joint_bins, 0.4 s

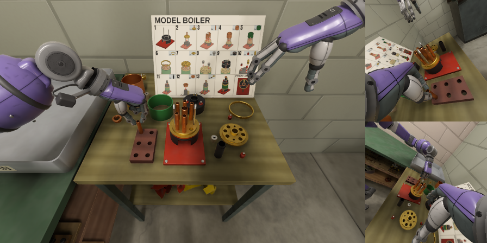R joints 117 64 -61 103 114 -84 -32, 472 -216 223, 0 0 -100, 26 96 0, 96, tips 15 -12 123, 21 106 124, 4 106 125, -13 107 122. L joints 91 54 -55 110 90 -70 -22, 491 136 79, 0 0 -100, -34 94 0, 1, tips 15 -36 125, 16 -59 126, 7 -43 74, -10 -40 66. Torso joints 354. Base. Head 0 48. Camera 186 0 412, 67 0 -74, 0 -100 0

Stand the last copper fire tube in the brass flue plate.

128 128 128 128 128 128 128 255 128 128 128 128 128 128 128 128 128 128 128 128 130 128 129 128 129 126 129 1 129 123 126 129 132 127 128 128 124 128 128 125 128 128 128 128 128 128
